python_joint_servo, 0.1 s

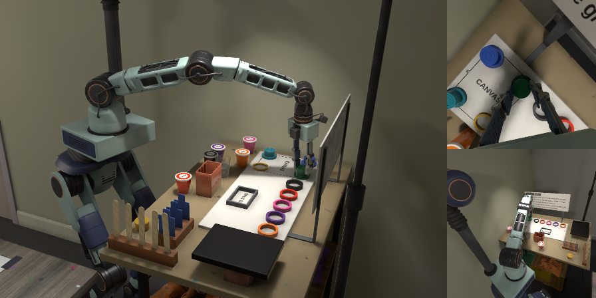R joints -27 68 16 41 -11 68 -41, 621 397 56, 2 11 -99, 97 -23 0, 42. Torso joints 328. Base. Camera 1317 -922 775, -57 71 -41, 77 64 2
arm.servo_j([-0.464, 1.189, 0.278, 0.709, -0.189, 1.180, -0.714])
arm.gripper.move(0.042)
torso.move(0.328)
base.move(0.000, 0.000, 0.000)

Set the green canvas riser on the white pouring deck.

arm.servo_j([-0.464, 1.194, 0.277, 0.714, -0.189, 1.169, -0.714])
arm.gripper.move(0.033)
